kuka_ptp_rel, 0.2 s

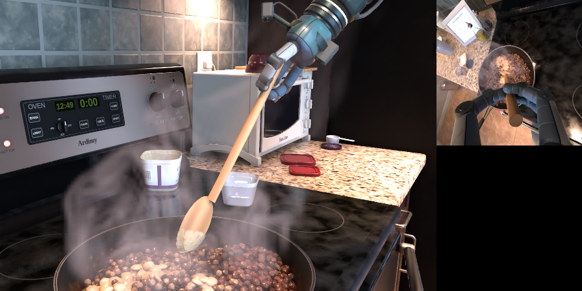R joints 67 -56 16 126 112 9 6, 526 -173 1189, 66 3 -75, -42 -81 -41, 0, tips 0 -10 110, 10 -1 108, -10 10 110. Torso joints 884. Camera 734 426 1253, -23 -95 -22, -97 23 2

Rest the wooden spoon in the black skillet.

PTP_REL {A1 12.92, A2 -13.63, A3 5.12, A4 -1.48, A5 22.59, A6 6.12, A7 -26.84}
